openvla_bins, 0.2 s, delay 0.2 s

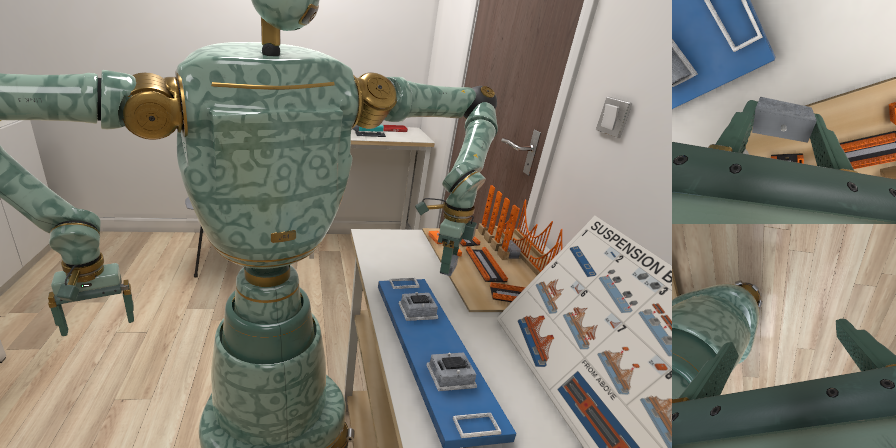R -491 202 862, -5 90 44, -91 13 -38, 110. L 277 93 1026, -4 90 43, 48 -36 80, 57. Base. Camera 1376, 5 -90 -44

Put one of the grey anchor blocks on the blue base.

128 128 128 128 128 128 255 106 129 123 125 171 149 126 128 128 128
